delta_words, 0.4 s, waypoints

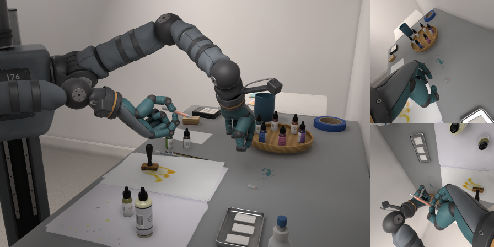R -17 242 789, 88 -22 42, 23 97 3, 0, tips 18 38 105, 19 53 108, 7 44 66, -9 40 59, -20 38 54. L 146 362 842, 2 99 -13, -41 -11 -91, 10, tips 18 -29 107, 18 -65 108, 7 -43 74, -10 -40 66, -21 -39 59. Camera 470, 0 33 95, 100 0 0

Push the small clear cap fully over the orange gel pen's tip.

R right 0 tipaway 0t503521485i505478482m500500501r500500501l500500500 L right 22 down 59 away 8 tipaway 7 ccw 3 tipright 1t500500500m500500499r500500500l500500500
